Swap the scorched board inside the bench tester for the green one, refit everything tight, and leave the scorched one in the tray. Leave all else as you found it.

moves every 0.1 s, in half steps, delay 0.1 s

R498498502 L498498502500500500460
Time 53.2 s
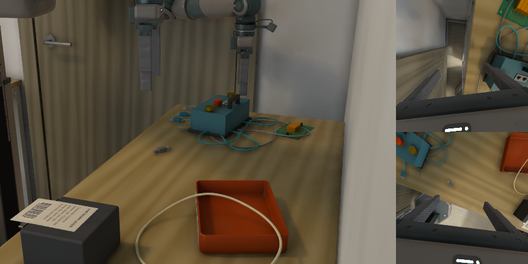C521 R475571519500600500495500400128e419456476 L539604632500600500495500400128e473540687

L498488498500500500460
L499472494500500500460
L499442478500502500472
L495412462500506500500
L482394442498518500500
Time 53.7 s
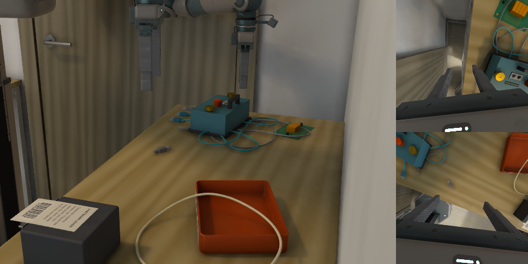C521 R475571519500600500495500400128e419456476 L539598629500600500494500400060e474538686

L466390426500530500500
L453396415500540500500
L448402414500542500500e518440455
L452416424500538500500e520430465
L462436444500530500500e519430477
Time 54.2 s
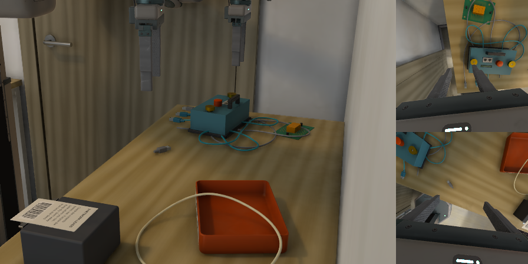C521 R475571519500600500495500400128e419456476 L532577613500600500471500404060e478529678

L475460467e512452484
L486480486498510502500e507474489
Le503488492
hold
hold
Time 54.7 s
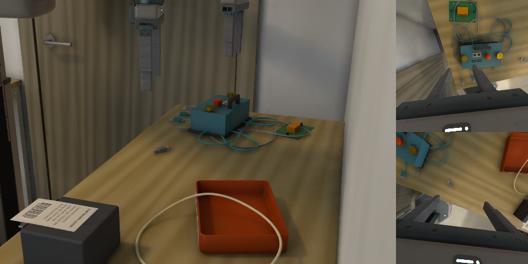C521 R475571519500600500495500400128e419456476 L528570607500600500461500408060e480519676

hold
hold
hold
L496496503
L495496505
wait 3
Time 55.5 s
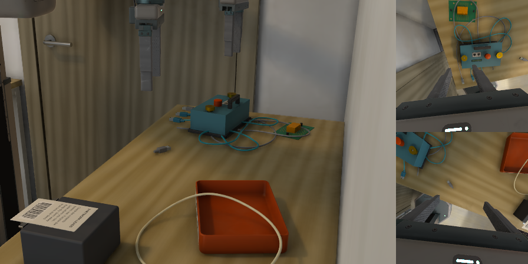C521 R475571519500600500495500400128e419456476 L528570607500600500461500408060e481519676

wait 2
R496496501
R496494497
R495492491498502498500
R494492485498504498500
R493490479498504498500
R492488473498506498500e485496494
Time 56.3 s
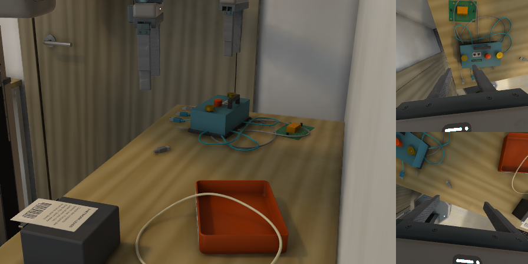C521 R475570517500600499494500400128e418455475 L528570607499600500461500408060e480519676

R492486469498506498500e481492494
R489484465496508499500e479494493
R487484459496508499500e472494490
R484482456496508497500e466494486
R482482452497508496500e460494485
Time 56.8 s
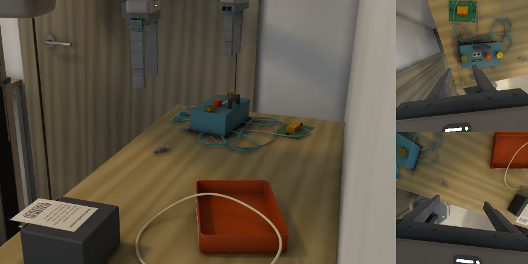C521 R473568509502600498489498401128e412454473 L528570607499600500461500408060e481519676

R479482450497510496500
R477482449498512498500
R475482449498512498500e455502484
R473484449498512498500e455504484
R469486450497512496500e452504484
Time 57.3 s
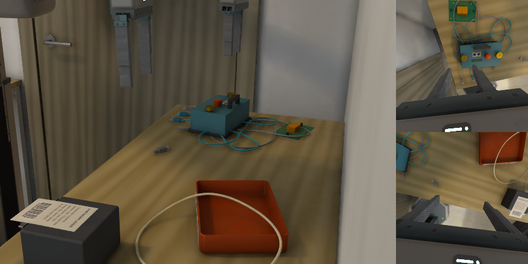C521 R469564498504600496481497402128e401455468 L528570607499600500461500408060e481519676

R467490450498512498500e449510483
R465494452500512498500e449516483
R464496456502512498500e447522481
R465500462504512497500
R463504467504512497500
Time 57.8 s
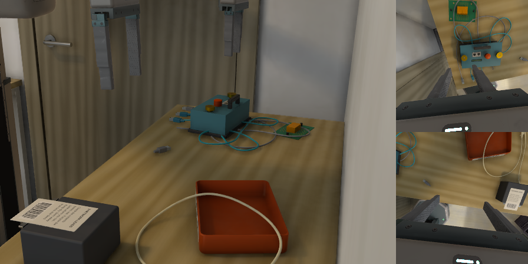C521 R463563488505600497472498404128e388457464 L528570607499600500461500408060e481519676

R464510472504510499500
R465512476506510499500e455540484
R466516484506508499500e457548483
R468520490508506499500e461558483
R471524498508504501500e470560484
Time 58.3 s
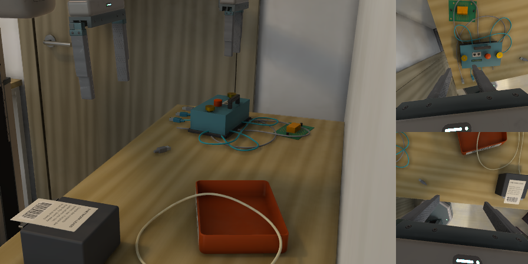C521 R456566482507600501465503406128e376465460 L528570607499600500461500408060e481519676

R476528505510504501500e470562484
R482530515510502501500e478572485 L498498502
R487532522512500500500e484580486
R492532529512498498500e486580488
R497534535512496498500e495580491
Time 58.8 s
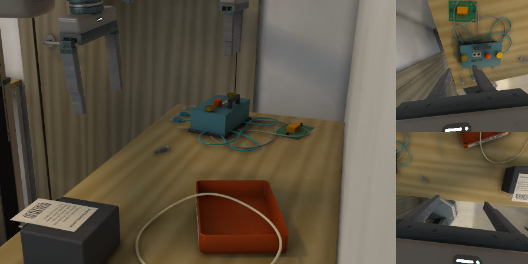C521 R452572484506599509464510407128e370477457 L528570607499600500461500408060e481519676

R502532542510494499500e507582493
R508530547510492501500e513582492
R513528553510490501500
R518526556510488501500
R520524558510486499500e534570500
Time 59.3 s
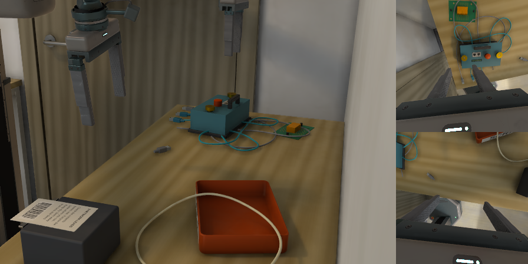C521 R453579492506598516468517407128e370491456 L528570607500600500461500408060e481519676

R524518561508484499500e543562502
R527514563508484499500e549554506
R531510565506482499500e555548507
R531508565504480499500e558546509
R530504563502480498500e560536510
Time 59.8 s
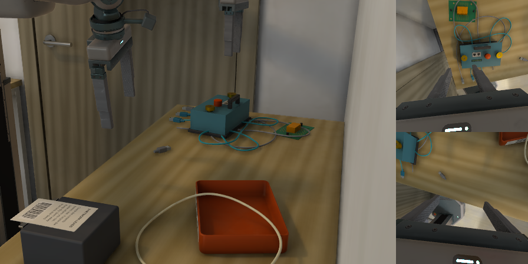C521 R459584505504597523480524405128e378504456 L528570607500600500461500408060e481519676

R530500561502480498500e564532514
R530496557500480498500e564524514
R529492553498480498500e567518515
R529490551496480499500e567512515
R528488547494480499500e565506516
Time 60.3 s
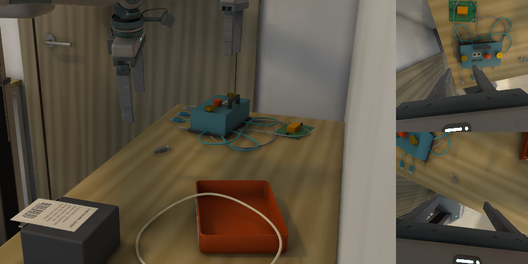C521 R466584516502597524493524403128e390509459 L528570607500600500461500408060e481519676

R528486543494480499500e567498517
R525484537492480499500e563498518
R525482533492482499500e561492518
R522480529490482497500e555490517
R522480525490484497500e553486517
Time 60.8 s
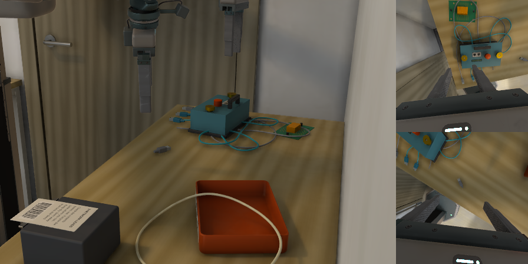C521 R472581524499598519507519402128e403509462 L528570607500600500461500408060e481519676

R519478522490484497500e551480517
R519478520490486497500e549478518
R516478516490486497500e547476518
R516480514490488499500e543478517
R514480512490488499500e538478515
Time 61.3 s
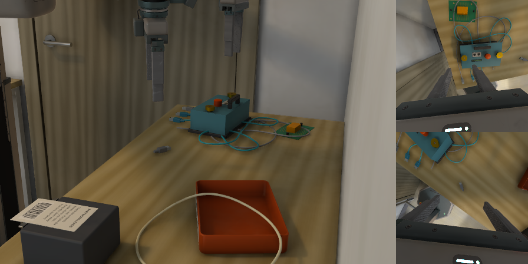C521 R477577529499599511519511402128e413505465 L528570607500600500461500408060e481519676

R513480510490490499500e536478515
R511482509490490497500e530484514
R511482507492492497500e526486513
R509484505492494499500e524484511
R506488503494496499500e519488510
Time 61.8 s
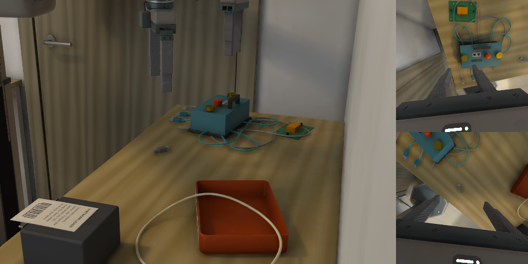C521 R480574530499600504526504404128e419501468 L528570607500600500461500408060e481519676

R504488503494496499500e517484508
R503490504496496499500e513488506
hold
R500494502498498500500
hold
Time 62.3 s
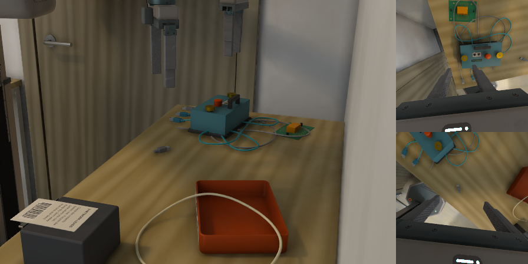C521 R481572530500600501529501404128e422498469 L528570607499600500461500408060e481519676

R498496502
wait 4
R497496504
hold
R497496504
hold
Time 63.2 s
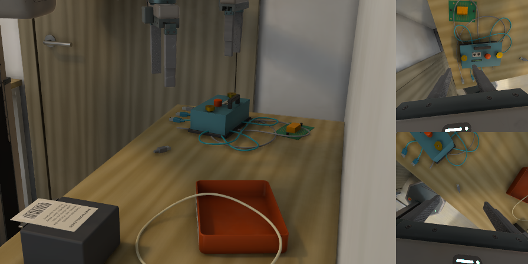C521 R481572531500600500529500404128e422497469 L528570607500600500461500408060e481519676

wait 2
R497498504 L497498504
R497498506 L497498506 B500499499
R499498508 L497498510 B500498499
R499498510 L497498510500498500500 B501497499
R500498512 L498498514 B501497499
R500498516 L498498516 B501496498
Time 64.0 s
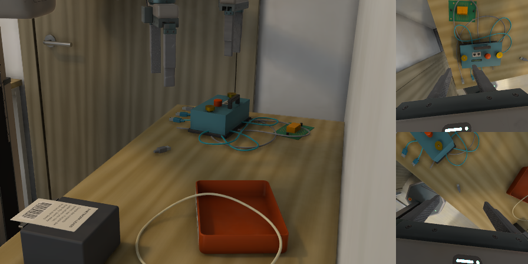C521 R481572531500600500529500404128e423497469 L528570607500600500461500408060e481520676

R500496518500498500500 L497498521 B501495498
R499496522 L495496523 B501494497
R499498522 L495498525500498500500 B501494497
R499498526500498500500 L496498529 B501494497
R502498528 L496498533 B501493497
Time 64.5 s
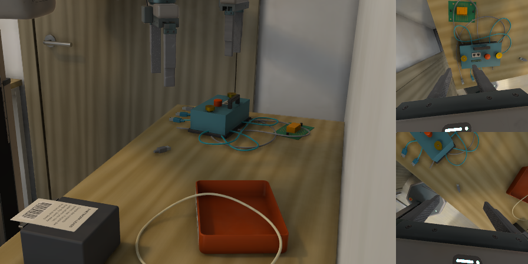C521 R481572530500600500529500404128e424498467 L528570606500600500461500408060e482520676

R502496532 L497498535500498500500 B501492496
R502498532500498498500 L495498537 B502491495
R502498534 L495498537500498500500 B502491495
R503498536500496500500 L495498541500496500500 B502490495
R501498540 L496498543 B502489495
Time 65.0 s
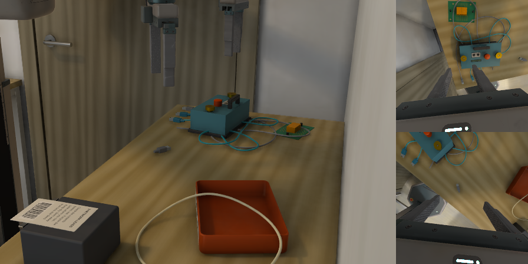C521 R481572530500600500529500404128e427498464 L528570606500600500461500408060e483522676

R502496542 L494498547 B502489495
R502498544500498500500 L494498549500498500500 B502488495
R502498546500496500500 L495498551 B502488494
R502498548 L495498553500496500500 B503487494
R502498548500496500500 L495498553 B503487494
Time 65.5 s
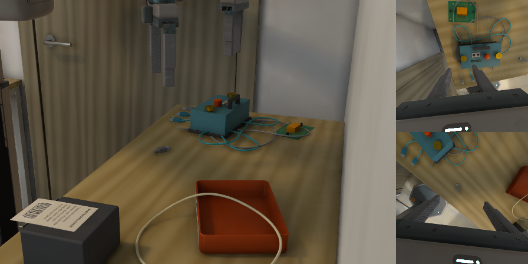C521 R481571530500600500529500404128e431499461 L528570606500600500461500408060e484523676

R505498552 L495498555500496500500e494500545 B502486493
R505498552500496500500 L494498559500496500500e492500549 B502486493
R503498554 L492498560500496500500e492498549 B503486493
R503498554500496498500 L492498562500496500500 B503485493
R506498558500496500500 L496500563 B503484492
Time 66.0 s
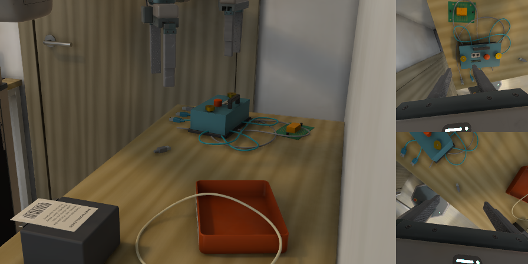C521 R481571530500600500529500404128e436499458 L528570606500600500461500408060e484524676

R504498558500496500500 L494498563500496500500 B503484493
R504498558500496500500e544500541 L494498563 B503484493
R504498560500496500500e544498543 L493498568500496500500 B503484492
R504498562e544498545 L493498570500496500500 B503484491
R504498562500496500500 L493498570500496500500 B503483492
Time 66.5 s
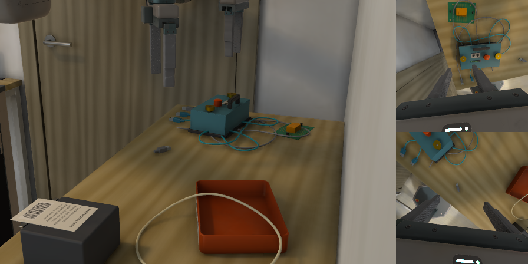C521 R481571530500600500529500404128e441499455 L528570606500600500461500408060e484524676

R504498562 L495498569500496500500 B503483492
R506498562502496500500 L495498569500496500500 B503483492
R506498562502496500500 L493498570500496502500 B503483491
R504498564500494498500 L493498570500496502500 B503482492
R504498564 L493498570500496500500 B503482492
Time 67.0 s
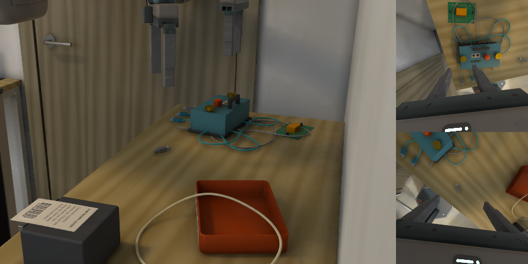C521 R481571530499600500529500404128e446499452 L528570606500600499460500408060e483525675

R504498564500496500500 L493498570502494500500 B503482492
R504498564502496500500 L493498570 B503482491
R504498564502496500500 L493498571500496500500 B504482491
R504500562500494500500e537498554 L493498570500496500500 B504483491
R506498562 L493498571500496500500 B503483492
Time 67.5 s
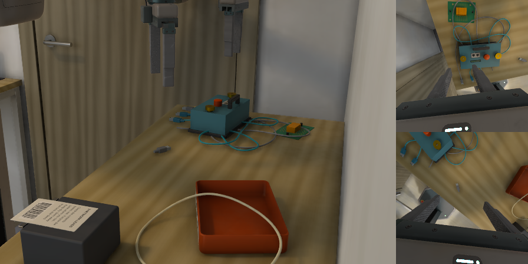C521 R480571529500600500529500404128e450500450 L528570605500600500461500408060e481525673

R506498564500496500500 L493498570500496500500 B503483492
R502496564500496500500 L491496570500496500500 B503482492
R502498562502496498500 L493496568500496500500 B503482491
R504500560502496498500 L493498568502494500500 B503483492
R504498558502496500500 L493498566 B503483492
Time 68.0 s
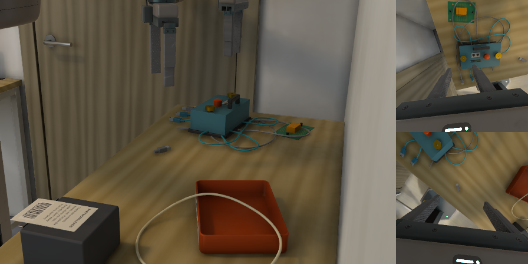C521 R481571530499600499529500404128e453500450 L528570606500600499460499408060e478524672

R506498560500496500500 L493498566500496500500 B503483492
R504498558500496500500 L495498565500496500500 B503484492
R503498556500496500500 L494496563500496500500 B503484492
R503498556500496500500 L494498563500496500500 B503484492
R503498554500496500500 L492498560500496500500 B503484493
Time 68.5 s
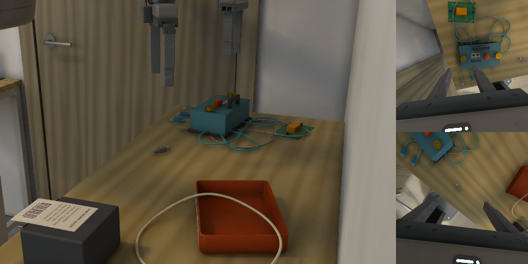C521 R480571530500600500529500404128e455501449 L528570606500600500461500408060e475523670

R503498552502496498500 L493496557500496500500e475486538 B503485493
R503498552502496498500 L493496557500496500500e476484535 B503485493
R503498550 L493496557 B503486493
R503498550500496500500 L493498555502496500500 B503486493
R504498548500496500500 L493498553 B502487493
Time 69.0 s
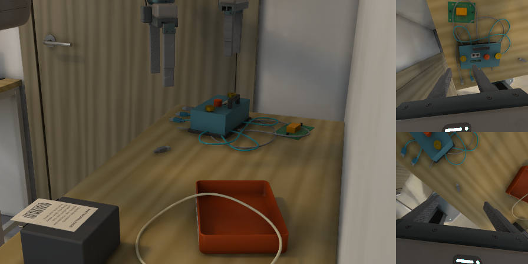C521 R480571530500600500529500404128e456501448 L528570606500600499461499408060e471520668

R504498546500496500500 L494498549500496500500 B502487494
R502498544e514496543 L494496549 B502488494
R502498542500498500500 L494496547500496500500 B502488494
R501498540500496500500 L494496545 B502489495
R501498538 L493498541 B502489495
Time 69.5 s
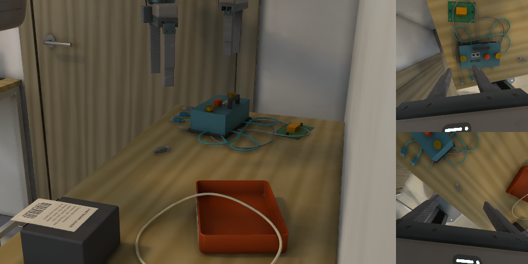C521 R480571530500600500529500404128e456501449 L528570606500600499461499408060e467517665

R501498536 L495498541500498500500 B502490495
R502498532502498498500 L495498537500498500500 B502490495
R502498530 L495496535 B502491496
R502498528 L494496533500498500500 B502492496
R500498528500498500500 L496498529 B502493496
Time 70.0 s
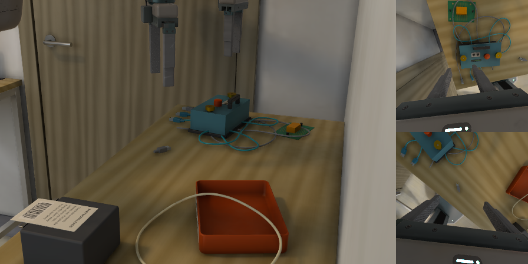C521 R480571530500600500529500404128e455501449 L528570606500600500461499408060e465515662

R499498526 L496498529500498500500 B501493497
R499498522500498500500 L497498527 B501493497
R499498520 L495496523502498500500 B501494497
R498498516 L494496517 B501495498
R500500514500498500500 L496498515500498500500 B501496498
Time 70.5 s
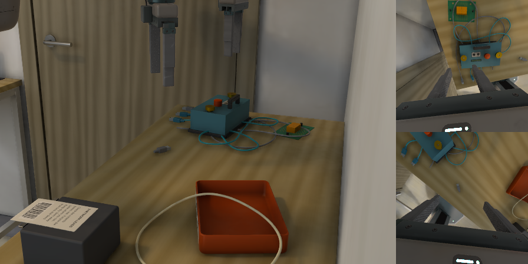C521 R480571530500600500529500404128e455501449 L528570607499600500460499408060e463514661

R500498512 L498498514 B501496498
R497498510 L498498512
R497498506 L497496508 B500498499
R497498504
R498498502 L496496503
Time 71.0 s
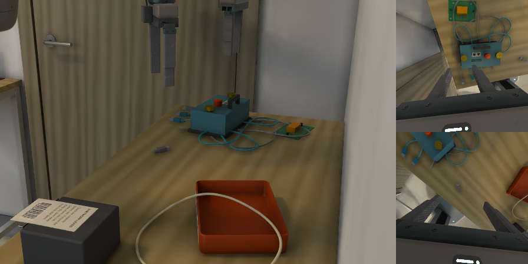C521 R480571531500600500529500404128e455501450 L528570607499600499461499408060e462513660

R498498500
hold
hold
hold
hold
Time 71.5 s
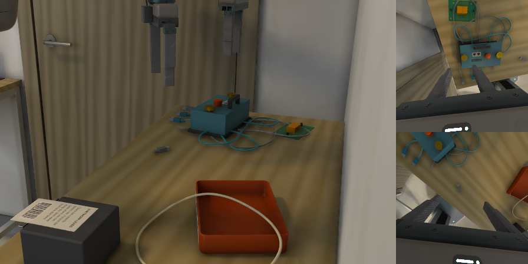C521 R480571531500600500529500404128e455501450 L528570607499600499461499408060e461513660

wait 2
R498496498e501506504 L498496498e505510495
Re501508504 Le505516495
Re501512504 Le507524495
Re503512504 Le507526495
Re501516504 L496496499e507530495
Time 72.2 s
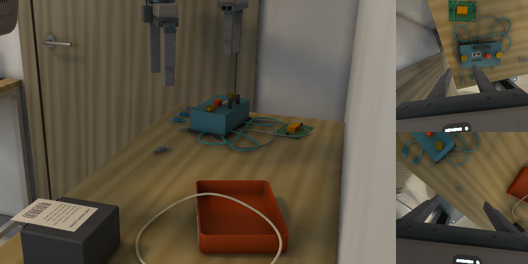C521 R480571531500600500529500404128e455502450 L528570607499600499461499408060e462515660

Re501516504 Le509532495
Re501520504 Le511536492
Re501522504 Le511540492
Re501522506 Le513542490
Re501522506 Le513542490
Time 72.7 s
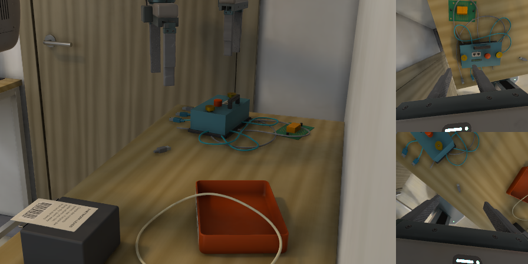C521 R481571531500600500529500404128e455506450 L528570607499600499461499408060e463521659

Re501524506 Le515544488
Re499522506 Le515542488
Re499524506 Le515542488
Re499524506 Le517542488
Re499526508 Le516544486
